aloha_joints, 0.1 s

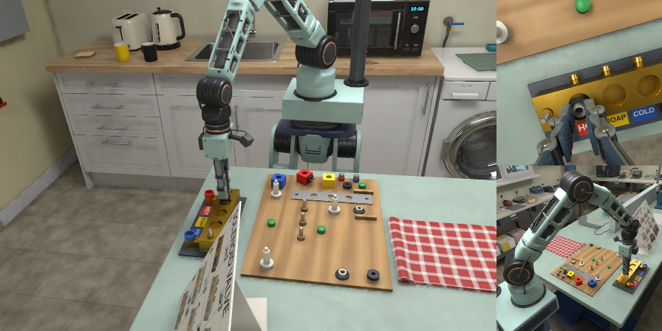R joints 30 40 13 96 -11 45 -106, 522 -186 85, 1 0 -100, 100 7 1, 16. Torso joints 418. Base. Camera 1386 148 709, -82 -25 -51, -26 96 -5
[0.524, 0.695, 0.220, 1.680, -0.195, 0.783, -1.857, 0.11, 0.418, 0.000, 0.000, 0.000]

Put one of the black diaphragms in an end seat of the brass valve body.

[0.520, 0.711, 0.217, 1.674, -0.199, 0.771, -1.854, 0.00, 0.418, 0.000, 0.000, 0.000]
